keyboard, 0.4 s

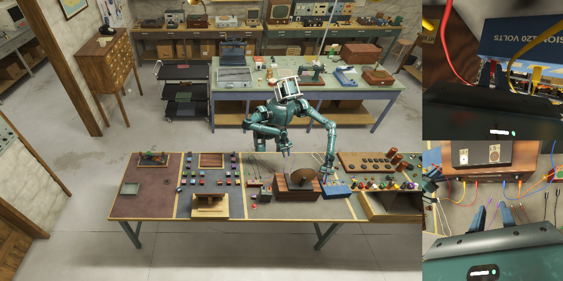R 621 1446 1257, 24 89 -40, -96 15 -24, 31. L 942 1605 1097, -28 58 -77, 94 2 -33, 11. Base. Camera 2500, -1 71 71, 100 2 0

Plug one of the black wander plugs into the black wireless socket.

R> a1 f1 L> r2 w2 z11
